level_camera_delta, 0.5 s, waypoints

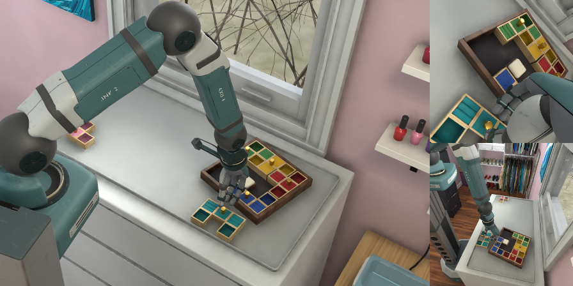R 98 1156 1010, -23 89 -39, 58 45 68, 23, tips 15 28 124, 24 66 125, 6 66 125. Base. Camera 1222, 4 69 73, 100 -6 0

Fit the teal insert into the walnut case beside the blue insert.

R495522492500501500487t500510499i500495500m500492499 B500500500
